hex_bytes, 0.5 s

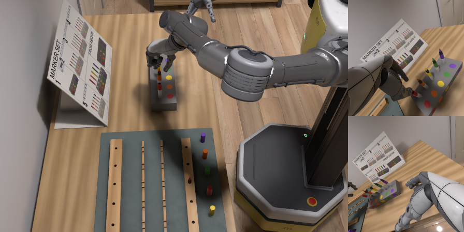R 100 1005 1290, -10 42 -90, -88 38 28, 104, tips 9 -10 133, 25 112 135, 6 113 135, -11 113 131. L -47 961 978, -1 100 0, 95 1 -30, 9, tips 16 -32 134, 17 -69 136, 7 -47 78, -11 -43 71. Base. Camera 1145, 0 78 62, 100 0 0

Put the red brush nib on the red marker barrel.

8067FE80A800800800000800800800800800800800800800800800800332B028917FD80F74CE938008008008008008007FB802810800800800800800800
